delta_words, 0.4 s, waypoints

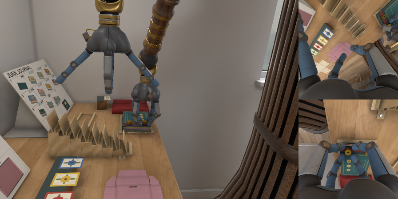R 1 377 863, 0 100 0, -80 -1 60, 36, tips 0 -28 179, 27 2 179, -3 28 178, -28 -2 178. L -115 165 623, 0 100 0, -12 0 99, 24, tips 0 22 179, 146 0 157, 0 -21 178, -146 0 158. Base. Camera 434, 2 30 95, 100 -6 0

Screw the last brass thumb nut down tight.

R up 8 away 1 tipaway 0 open 1t500500500i501499500m502500500r500502500 L right 0 open 1t500501500i500500500m500500500r499500500 B500500500
